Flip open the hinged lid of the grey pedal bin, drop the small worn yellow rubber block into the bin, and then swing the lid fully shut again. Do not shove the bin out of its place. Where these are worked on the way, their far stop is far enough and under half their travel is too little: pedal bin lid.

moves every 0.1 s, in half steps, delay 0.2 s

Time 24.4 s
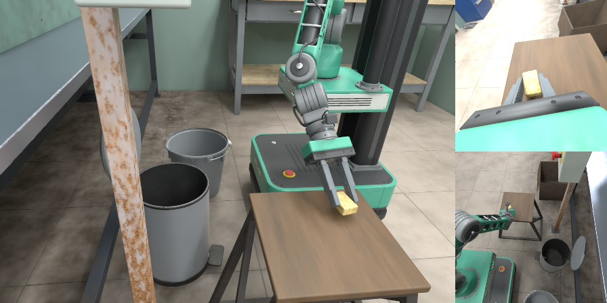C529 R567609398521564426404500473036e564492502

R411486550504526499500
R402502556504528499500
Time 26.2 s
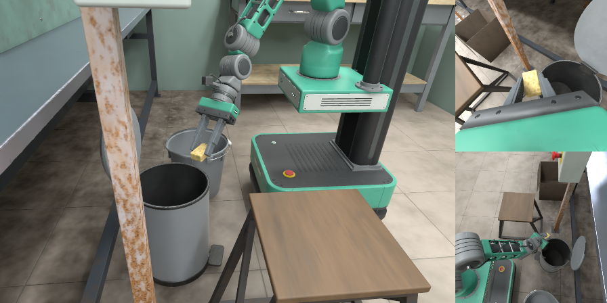C529 R478612450463573443418503557036e545487523

R438570537504526499500
R454580530504524501500
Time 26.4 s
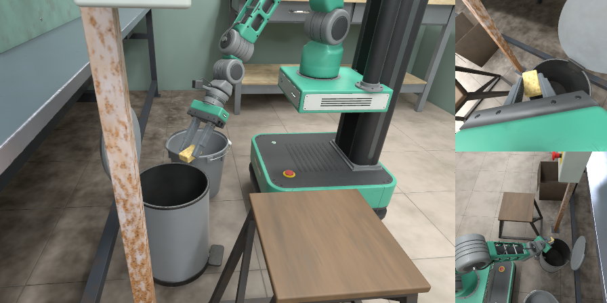C529 R469618455458574448425503566036e541491522

R465584524504522501500
R476586518504520501500
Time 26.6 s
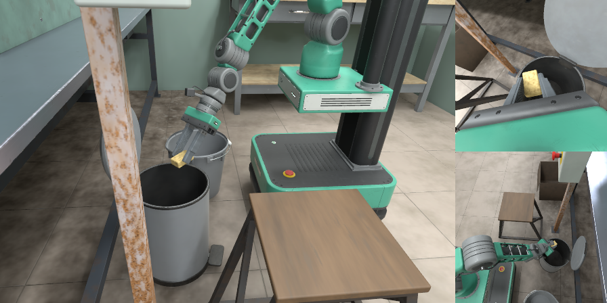C529 R464626458454575453430502572036e537497520

R483588513504518501500
R490580510502514500500
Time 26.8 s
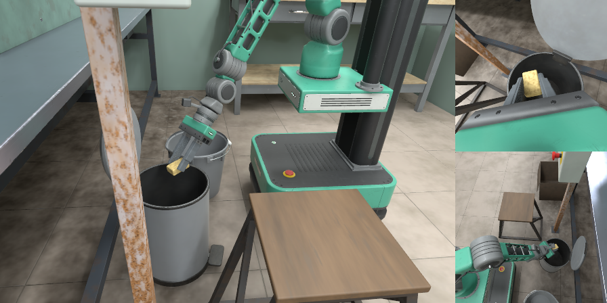C529 R461635460450576457436501577036e534504517

R491566506502512500500
R495542505500508500500
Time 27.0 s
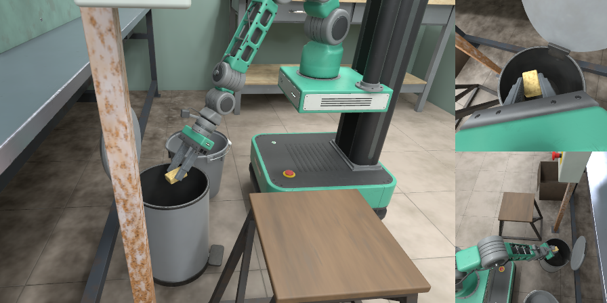C529 R459643461448576461440500580036e532510514

R498524502500504500500
R500510500500502500500
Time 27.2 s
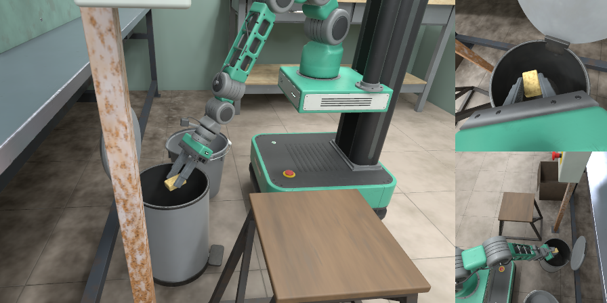C529 R459649462447576463443500582036e531515512

hold
hold
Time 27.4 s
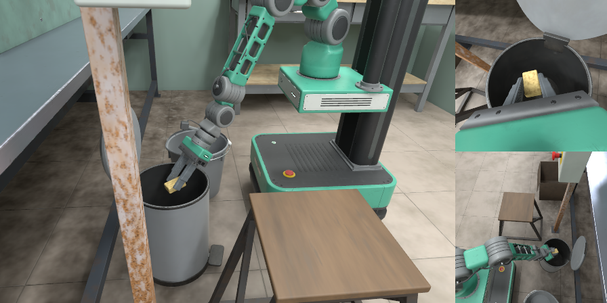C529 R458650462447576463444500583036e531516512

hold
R500500500500500500520
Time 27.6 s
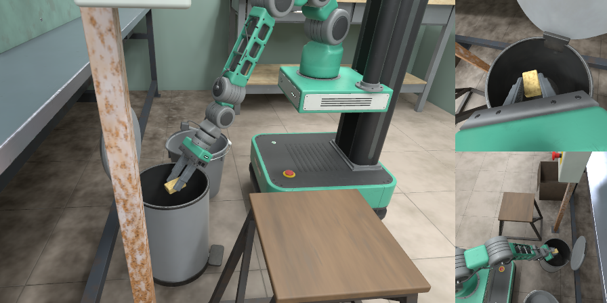C529 R459650462447576463444500583036e531516512

hold
hold
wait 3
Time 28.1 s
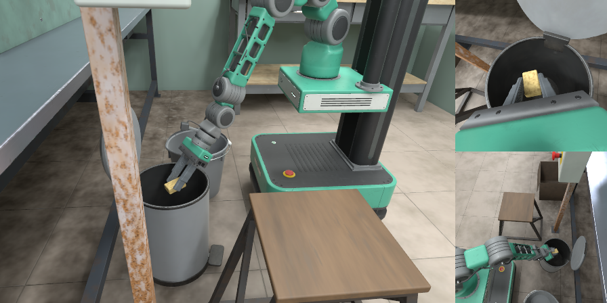C529 R458650462447576463444500583043e531516512

hold
hold
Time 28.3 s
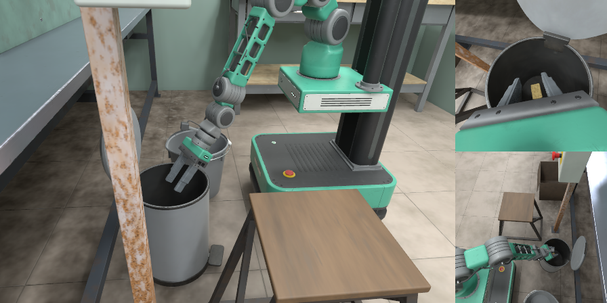C529 R458650462447576463444500583056e531516512

hold
hold
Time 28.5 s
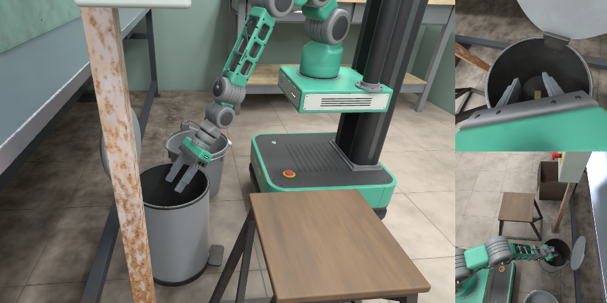C529 R459650462447576463444500583056e531516512

R494478501508496502484
R483452503516490503500
R473426501523486506500
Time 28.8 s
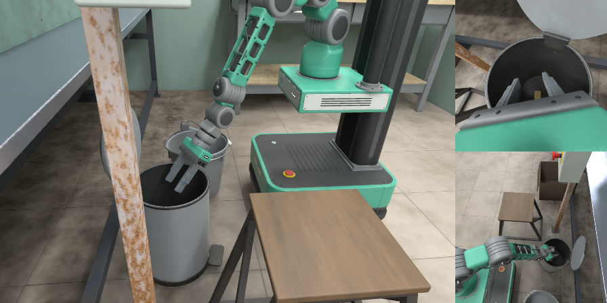C529 R458649462447577464443498582056e531515512

R471418505529484508500
R469408504531482508500
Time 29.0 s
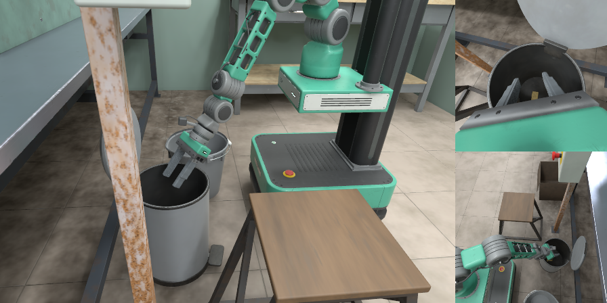C529 R456642462447578468439491579055e533509512

R466406506533482506500
R465404503533482506500
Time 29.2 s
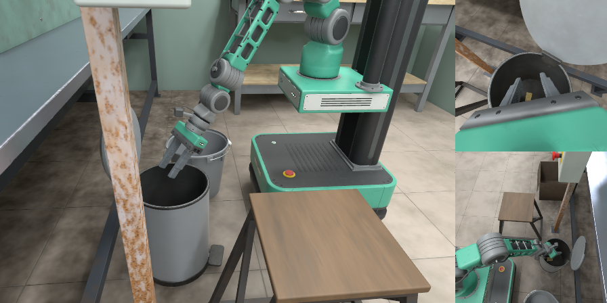C529 R453632463446580473434481573040e535504513

R467406504533482506500
R466408506533482508500
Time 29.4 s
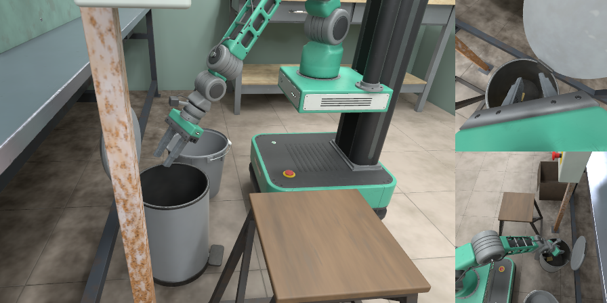C529 R449622463446581478430471566040e538498513

R466408506533482508500
R467406504533482508500
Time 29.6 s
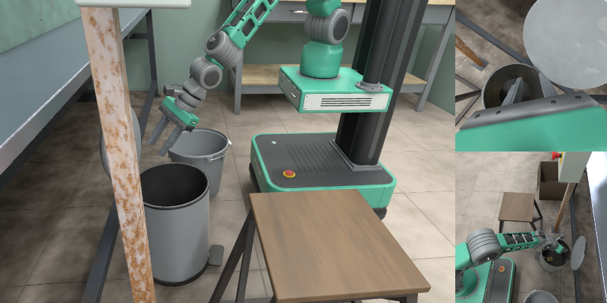C529 R446613464445582484427462557040e540495514

R467404504533482506500
R467406504533482506500
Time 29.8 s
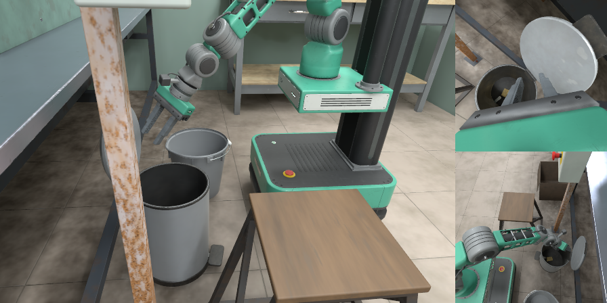C529 R442603464443582490425453547040e541492513

R465406503531480508500
R458414506531482508500
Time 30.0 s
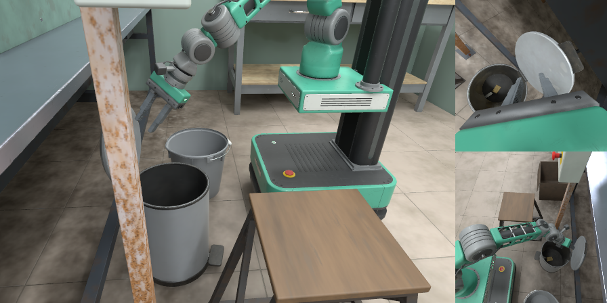C529 R439593465442581496423447536040e542490513

R448426508531484508500
R444452507525486507500
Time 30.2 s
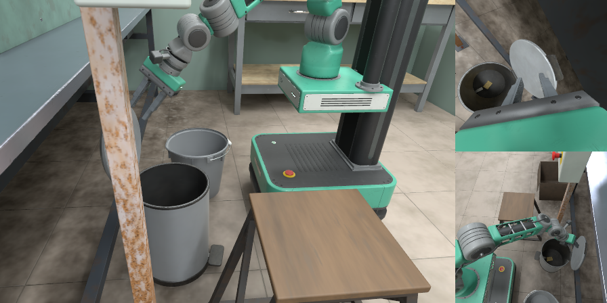C529 R435584465439580500423441524040e543489512

R446476508519490506500
R460492507512494502500
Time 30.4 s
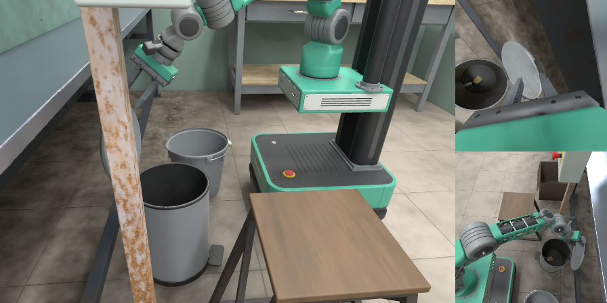C529 R429578466438578504423438514040e541491511

R475498503506496503500
R489498502
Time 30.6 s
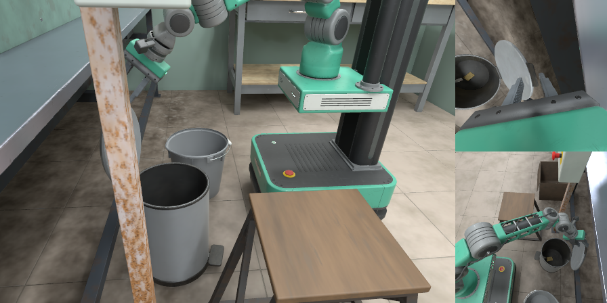C529 R424577466437577506423437509040e538494509

R496500499
R498500500500500500500
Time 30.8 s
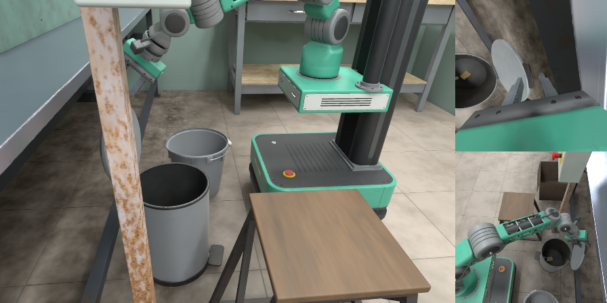C529 R423577467436577506424436508040e538494509

R500500500
hold
